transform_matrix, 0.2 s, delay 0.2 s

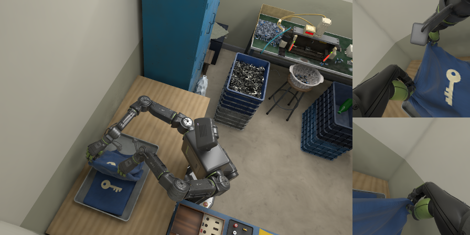R 662 -266 1055, 43 10 -90, 88 19 44, 1, tips 18 43 122, 25 61 126, 4 58 127, -13 50 121, -28 52 110. L 516 -120 1057, 19 1 -98, -98 -3 -19, 0, tips 17 -47 122, 17 -60 126, 4 -56 125, -13 -51 121, -27 -52 109. Base. Camera 568 418 2490, -31 -44 -84, -89 44 9
right matrix: -0.215 0.879 0.426 0.662 0.977 0.193 0.096 -0.266 0.002 0.436 -0.900 1.055; gripper: 0.001; thumb: 0.018 0.043 0.122; index: 0.025 0.061 0.126; middle: 0.004 0.058 0.127; ring: -0.013 0.050 0.121; little: -0.028 0.052 0.110
left matrix: 0.034 -0.980 0.194 0.516 -0.999 -0.033 0.008 -0.120 -0.001 -0.195 -0.981 1.057; gripper: 0.000; thumb: 0.017 -0.047 0.122; index: 0.017 -0.060 0.126; middle: 0.004 -0.056 0.125; ring: -0.013 -0.051 0.121; little: -0.027 -0.052 0.109
base: 0.000 0.000 0.000

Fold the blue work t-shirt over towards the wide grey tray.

right matrix: -0.165 0.888 0.430 0.646 0.986 0.147 0.076 -0.305 0.004 0.436 -0.900 1.056; gripper: 0.000; thumb: 0.019 0.069 0.109; index: 0.020 0.039 0.117; middle: 0.004 0.045 0.121; ring: -0.013 0.051 0.121
left matrix: -0.022 -0.981 0.191 0.508 -1.000 0.021 -0.010 -0.151 0.006 -0.192 -0.981 1.058; thumb: 0.019 -0.071 0.109; index: 0.020 -0.038 0.118; middle: 0.005 -0.048 0.121
base: 0.000 0.004 0.051
